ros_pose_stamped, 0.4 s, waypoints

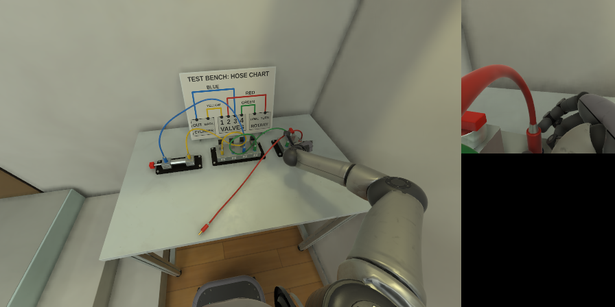R 623 -418 42, 81 -12 -58, -7 -99 11, 15, tips 15 20 90, 14 59 91, 6 36 61, -8 34 55. Base. Camera 129 -15 581, 66 -10 -74, -15 -99 0
pose: {position: {x: 0.6234, y: -0.4183, z: 0.0421}, orientation: {x: 0.889, y: -0.005, z: 0.454, w: 0.065}}
gripper: {position: 0.0147}
thumb: {thumb_x: 0.0148, thumb_y: 0.0204, thumb_z: 0.0904}
index: {index_x: 0.0141, index_y: 0.0589, index_z: 0.0915}
middle: {middle_x: 0.0055, middle_y: 0.0364, middle_z: 0.0611}
ring: {ring_x: -0.0083, ring_y: 0.0339, ring_z: 0.0549}
base: {forward: 0.0000, left: 0.0000, turn_left: 0.000}

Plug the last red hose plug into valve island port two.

pose: {position: {x: 0.5056, y: -0.3601, z: 0.0949}, orientation: {x: 0.880, y: 0.206, z: 0.429, w: -0.012}}
gripper: {position: 0.0151}
thumb: {thumb_x: 0.0150, thumb_y: 0.0203, thumb_z: 0.0903}
index: {index_x: 0.0139, index_y: 0.0596, index_z: 0.0914}
middle: {middle_x: 0.0055, middle_y: 0.0363, middle_z: 0.0624}
ring: {ring_x: -0.0083, ring_y: 0.0339, ring_z: 0.0550}
base: {forward: 0.0000, left: 0.0001, turn_left: 0.000}
